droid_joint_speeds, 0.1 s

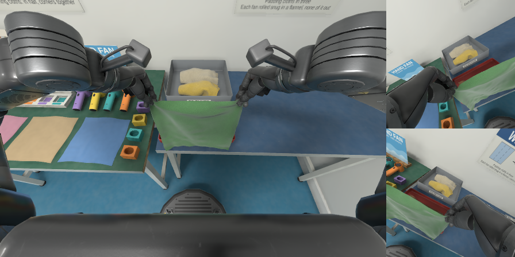R joints 86 53 -57 141 -107 97 -95, 354 -138 1089, 0 21 -98, 100 0 0, 0, tips 19 48 124, 24 55 127, 5 39 119, -10 42 56, -22 42 51. L joints 87 49 -59 140 72 -98 87, 355 123 1088, 0 -21 -98, -100 0 0, 0, tips 17 -49 122, 26 -53 126, 5 -36 118, -10 -43 56, -22 -42 51. Torso joints 296. Base. Head 0 55. Camera 81 0 1373, 54 0 -84, 0 -100 0

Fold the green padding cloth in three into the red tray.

[-0.04, -0.02, -0.04, -0.14, -0.09, -0.06, -0.12, 1.00, 0.000, 0.000, 0.000, 0.000, 0.000, 0.000, 0.000, 0.000, 0.000, 0.000, 0.000, 0.000, 0.000, 0.000, 0.000, -0.03, -0.02, -0.03, -0.14, -0.07, 0.05, -0.12, 1.00, 0.000, 0.000, 0.000, 0.000, 0.000, 0.000, 0.000, 0.000, 0.000, 0.000, 0.000, 0.000, 0.000, 0.000, 0.000, 0.000, 0.000, 0.000, 0.00, 0.00, 0.00]
